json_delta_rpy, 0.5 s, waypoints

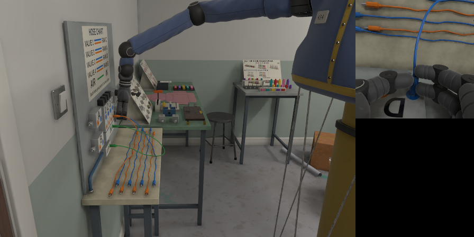R 829 -656 135, 12 -2 -99, 18 98 0, 1, tips 0 -13 159, 15 9 161, -15 13 161. Base. Camera 870 772 606, -22 -92 -32, -97 23 1

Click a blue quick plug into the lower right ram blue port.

{"arm": {"position": {"x": 12.0, "y": -2.4, "z": 1.9}, "rotation": {"roll": -0.1, "pitch": 0.0, "yaw": 0.0}, "thumb": {"thumb_x": 0.0, "thumb_y": 17.9, "thumb_z": -12.0}, "index": {"index_x": 0.0, "index_y": -14.8, "index_z": -9.0}, "middle": {"middle_x": 0.0, "middle_y": -16.0, "middle_z": -9.0}}}
